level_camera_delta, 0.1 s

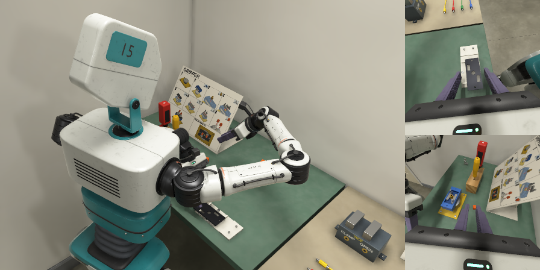R 121 878 1198, -57 71 42, 59 0 81, 21. L 54 994 960, 43 80 -43, -71 0 -71, 70. Base. Camera 1068, 2 59 81, 100 -4 0

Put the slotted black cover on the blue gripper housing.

R500500500 L502503499500500500500 B500500500
